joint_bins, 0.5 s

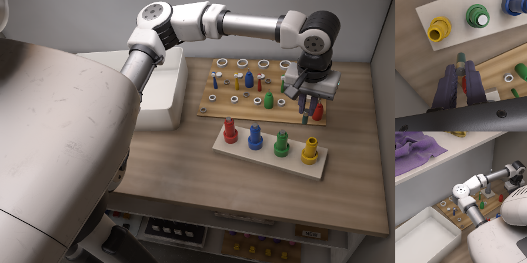R joints -10 98 84 103 81 93 90, 607 -334 170, 0 0 -100, 7 100 0, 13. Torso joints 631. Base. Camera 52 -391 800, 51 36 -78, 40 -90 -16

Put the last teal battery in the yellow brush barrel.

143 131 129 135 125 126 93 0 128 128 128 128
